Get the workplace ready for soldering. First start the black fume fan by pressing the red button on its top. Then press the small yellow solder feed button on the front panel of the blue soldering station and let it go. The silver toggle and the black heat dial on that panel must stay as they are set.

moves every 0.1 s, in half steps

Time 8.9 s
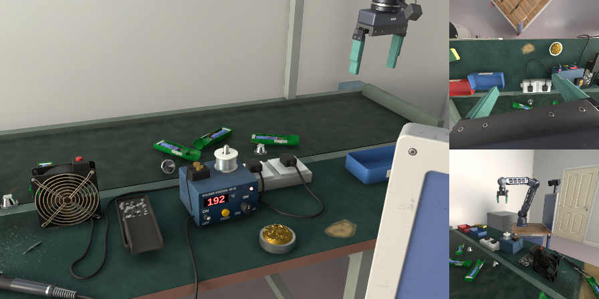C527 R582574498495600501416497446110e596505373

R500500500500500500460
R494500501500498500460
R484502500502496499460
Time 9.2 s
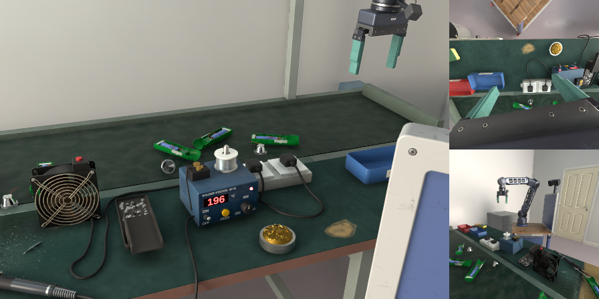C527 R582574498495600501416497446110e596505373

R459506500502492499500
R434510501504488500460
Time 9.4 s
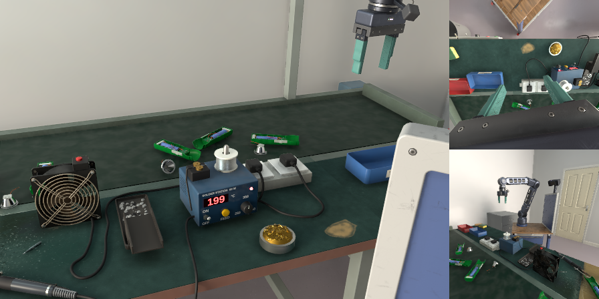C527 R580574498495600502417497445070e595506372

R405516503507480501460
R384518501511474499460
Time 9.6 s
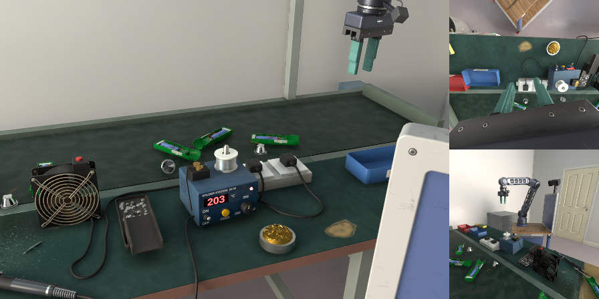C527 R573575498495600503419498441030e593507372

R368520501512466498470e464522497
R361522502514462497500
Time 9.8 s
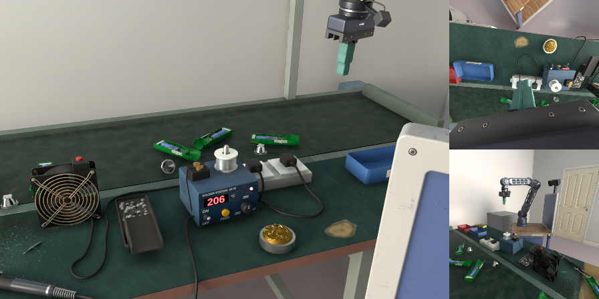C527 R563577498496600506425501434000e589509372

R361522502515458498500
R364522503515456498500
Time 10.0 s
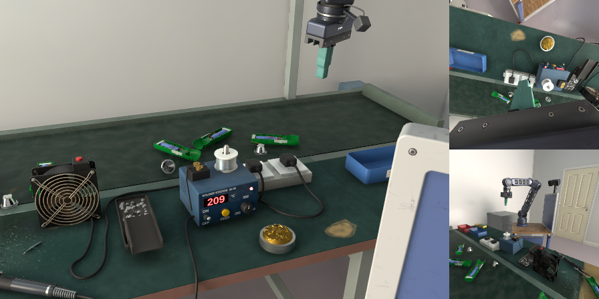C527 R554578498496600508431503428000e586511372

R366522502516456500500
R369520505518454499500e466524505
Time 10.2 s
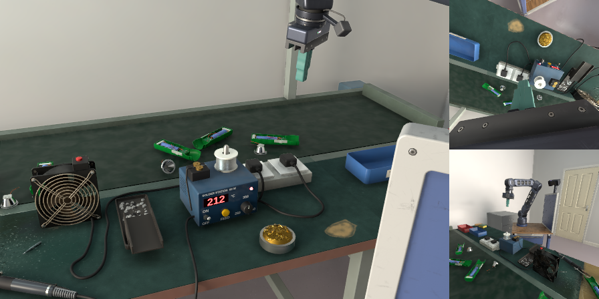C527 R540581498495599513443508418000e583513372

R373522503518454499500e469522506
R377520502517454497500e471522509
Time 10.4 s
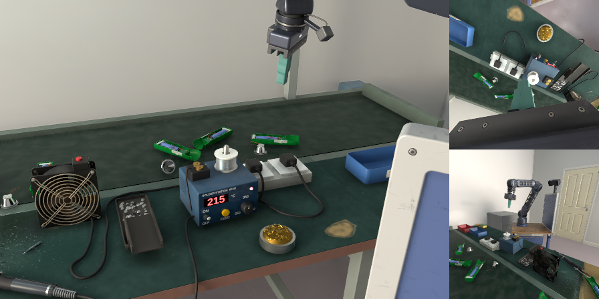C527 R529583499494598517455513412000e580515373

R382520502517454497500
R385520503517454497500
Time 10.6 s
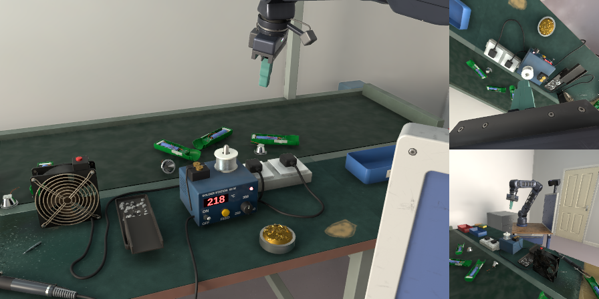C527 R519584499492597521467517407000e577518374

R386522502516454500500
R387522504516454500500
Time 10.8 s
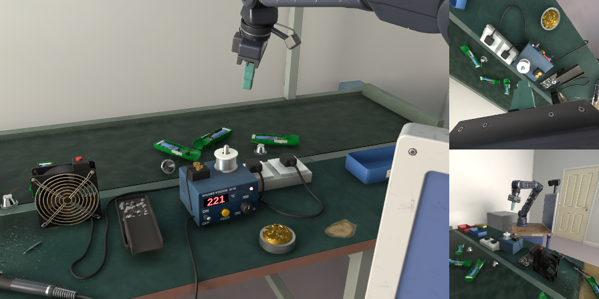C527 R510586499490596524480522405000e574520374

R387522504516454500500
R389522503517454497500e470526519
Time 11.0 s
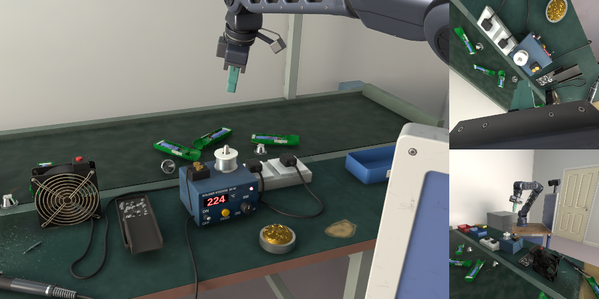C527 R500588499486595527492526404000e571522376

R388522501517454497500e471526521
R388524501517454497500e470528524
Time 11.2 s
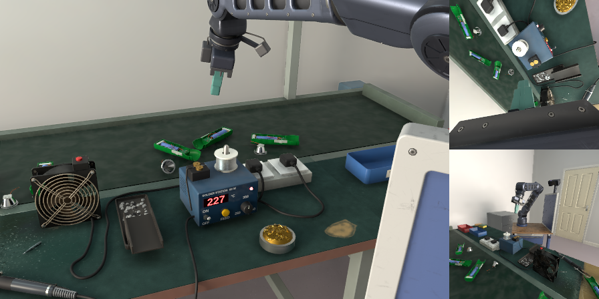C527 R491590499484594530505531405000e569525377

R388524501518454499500e468532525
R388526501518454499500e466534526
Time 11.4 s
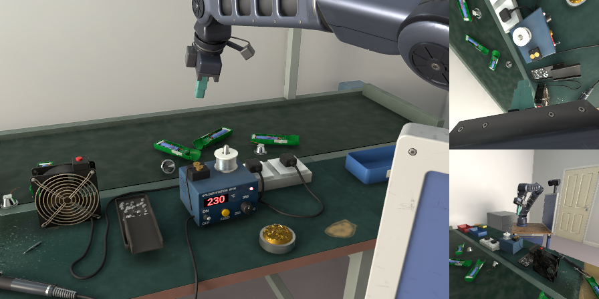C527 R484591500481593531515534407000e566527379

R386528502516454500500e466536529
R385528500515454498500e464540534
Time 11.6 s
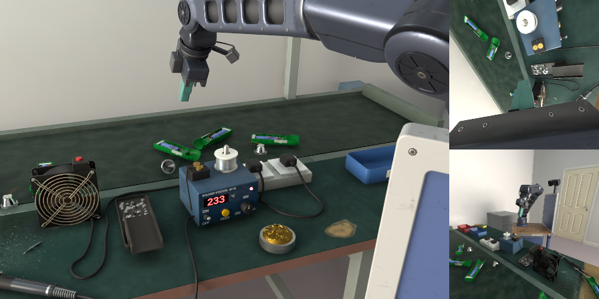C527 R475594500478592533527539412000e563530381

R381532500515454498500e462546538
R380532499517454497500e461548540
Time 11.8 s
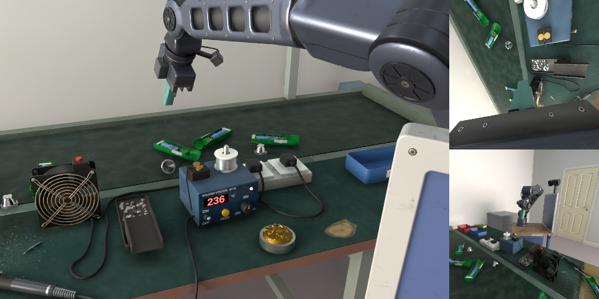C527 R463597500473590534541543420000e560534385

R376536501518454499500e455558542
R374538500518454499500e444576536
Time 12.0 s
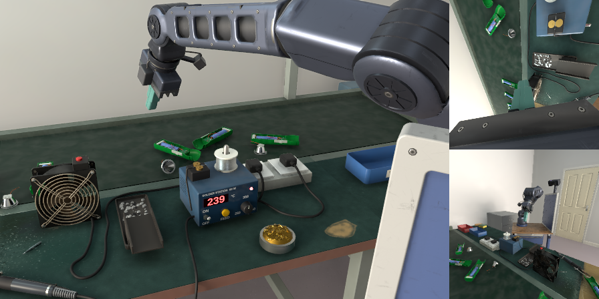C527 R455599500470589534549545426000e556538388

R369544500516456500500e438590537
R367548499515456498500e433606540
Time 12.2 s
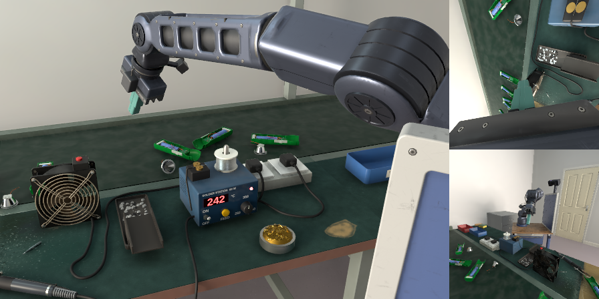C527 R442603500465587534561549438000e551546391

R367552499515460498500
R368554498513462499500
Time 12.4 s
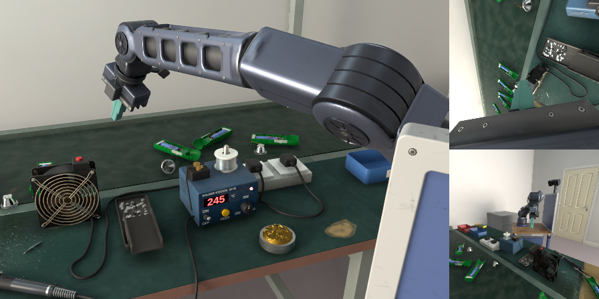C527 R431607500462586534568551448000e546555395

R377556498512466500500
R392552499509472500500
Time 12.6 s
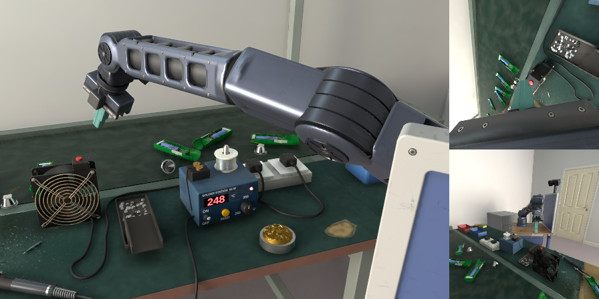C527 R423610499459585533572552455000e542564401

R415542500507478501500
R438530500504486500500
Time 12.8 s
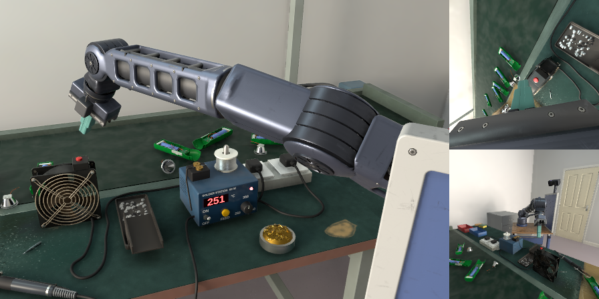C527 R412616499457584532577553463000e539573407

R463518500503492501500
hold
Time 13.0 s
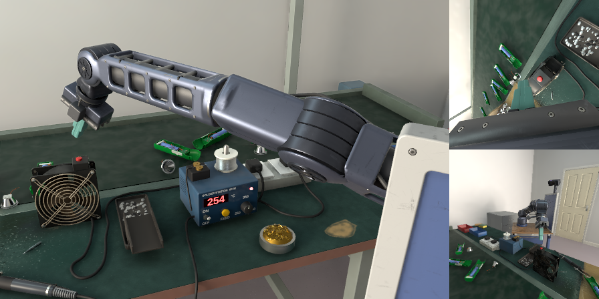C527 R408618499456584531578553466000e538578411

hold
hold
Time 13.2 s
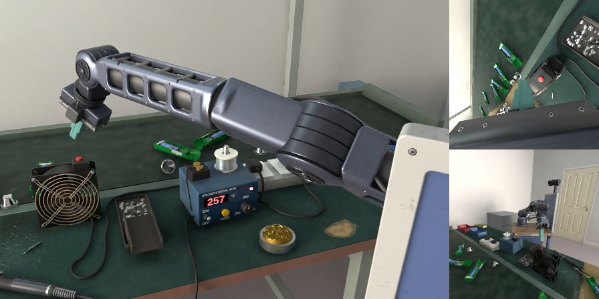C527 R408618499456584531578553467000e538579412

hold
R503506496
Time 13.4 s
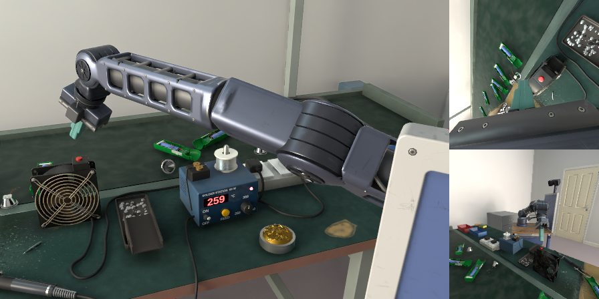C527 R408618499456584531578553467000e538578412

R502518492
R503538485498500497500
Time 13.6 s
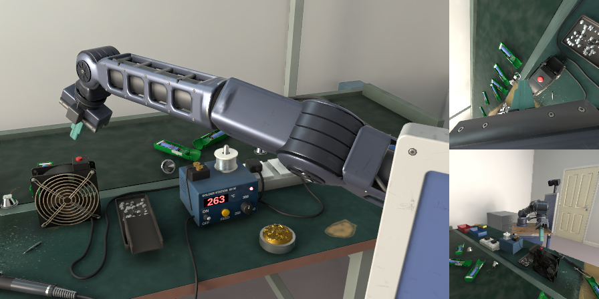C527 R408619499455584531578554467000e538578411

R504554482497500495500
R504560486
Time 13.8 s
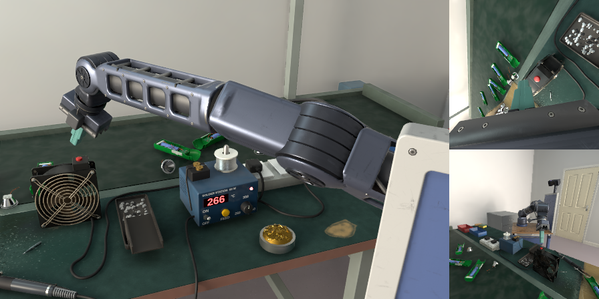C527 R408623497457585531578552466000e537579409

R501554490498500497500
R498542497
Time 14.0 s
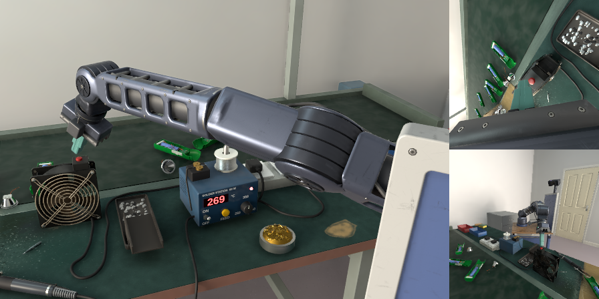C527 R408628497457585530579551466000e536580408

R497532499
R498526501
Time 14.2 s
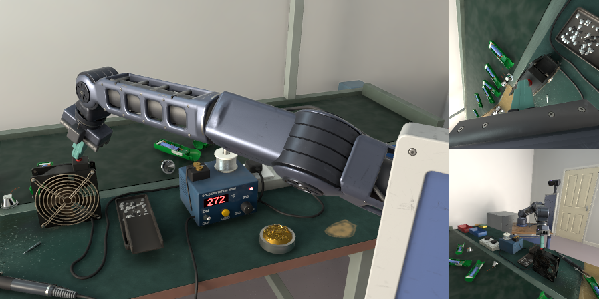C527 R408631496458586530579551466000e536581408

R498524501
hold
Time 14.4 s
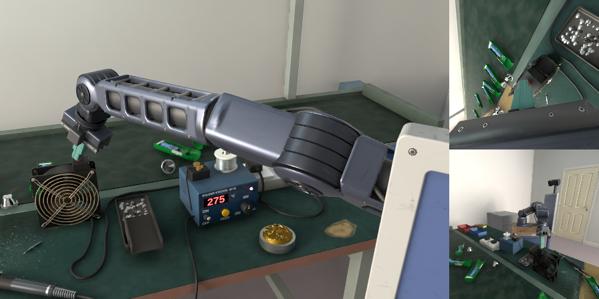C527 R408631496458585530579551466000e536581407

hold
hold
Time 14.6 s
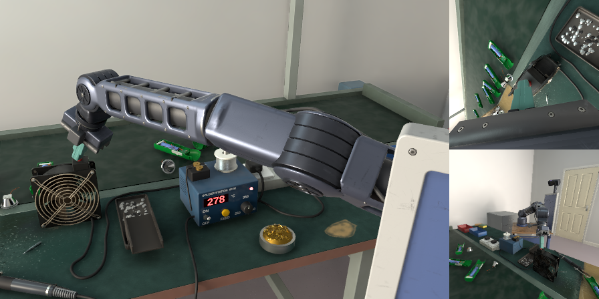C527 R408631496457585530579551466000e536581407

R498520501
R497524502
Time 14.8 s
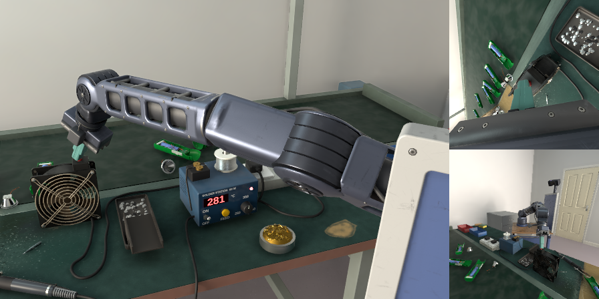C527 R408631496457585530579551466000e536581407

R497526502
R497528502
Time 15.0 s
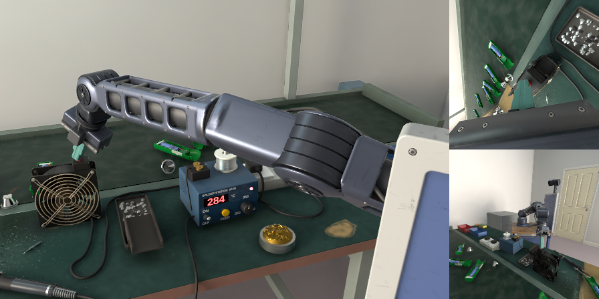C527 R408632496457585530579551466000e536581407

R497530502
hold
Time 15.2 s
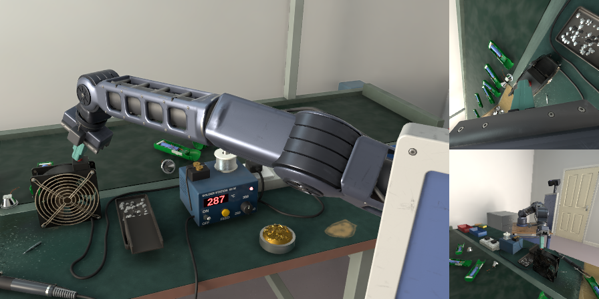C527 R408632496457585530579552466000e536581407

hold
R497528502
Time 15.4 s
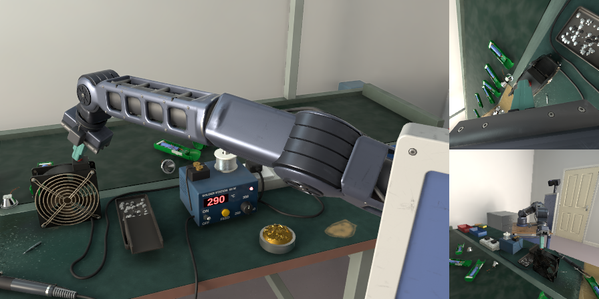C527 R408632496457585530579552466000e536581407

R497520502
R498508501
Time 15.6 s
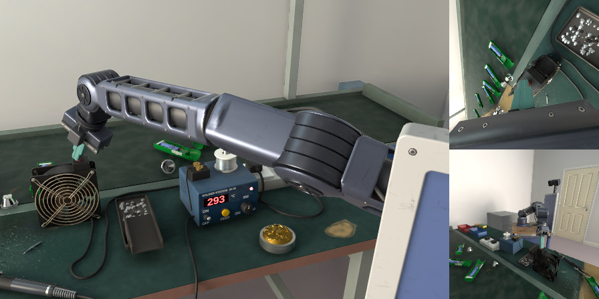C527 R408632496457585530579552466000e536581407

R503486498
R515464494501498497500
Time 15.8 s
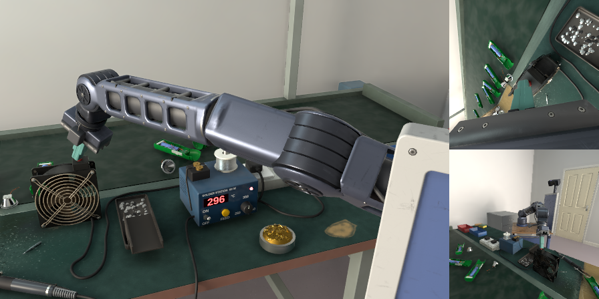C527 R408631496458585530579551466000e536581407

R539450483503494496500
R566448470507490496500e520408409
